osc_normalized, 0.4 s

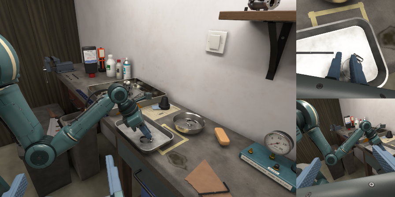R 385 -59 235, -31 95 -7, 95 31 3, 110. L 504 321 33, 52 8 -85, 17 -99 1, 18. Camera 497 -241 445, 1 91 -42, 100 0 3

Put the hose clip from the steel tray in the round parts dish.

[0.000, 0.000, 0.000, 0.000, 0.000, 0.000, -1.00, -0.003, 0.000, -0.001, 0.001, -0.006, 0.000, 0.99]
